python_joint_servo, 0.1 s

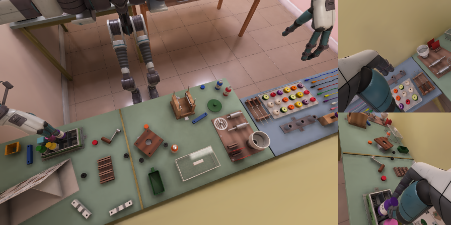R joints 127 89 -95 114 106 -53 -30, 613 -433 120, 0 0 -100, 66 75 0, 8, tips 21 38 153, 24 78 155, 9 55 79. L joints 100 100 -47 103 94 -69 6, 599 660 325, 0 0 -100, -100 0 0, 119, tips 22 14 152, 30 -130 154, 6 -130 154. Torso joints 294. Base. Camera 957 14 767, -41 12 -91, 27 96 0
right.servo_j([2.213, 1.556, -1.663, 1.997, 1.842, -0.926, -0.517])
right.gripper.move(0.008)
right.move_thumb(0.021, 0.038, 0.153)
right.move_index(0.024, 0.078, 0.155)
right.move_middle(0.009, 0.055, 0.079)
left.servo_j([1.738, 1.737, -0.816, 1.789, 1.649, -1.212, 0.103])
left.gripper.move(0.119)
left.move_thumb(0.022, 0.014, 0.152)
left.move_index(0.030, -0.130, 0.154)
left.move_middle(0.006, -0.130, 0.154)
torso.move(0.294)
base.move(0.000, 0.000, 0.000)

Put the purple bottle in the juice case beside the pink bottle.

right.servo_j([2.181, 1.548, -1.674, 1.985, 1.838, -0.902, -0.530])
right.gripper.move(0.000)
right.move_thumb(0.023, 0.050, 0.150)
right.move_index(0.025, 0.068, 0.152)
